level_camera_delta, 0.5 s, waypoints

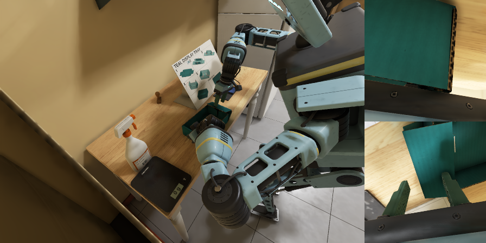R 138 573 722, -23 97 -6, -68 -20 -70, 55. L -36 632 550, -49 74 45, -67 1 -74, 10. Base. Camera 658, -8 69 72, 99 12 0

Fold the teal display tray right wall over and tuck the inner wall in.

R467525481534506521493 L498510501501499501497 B500500499
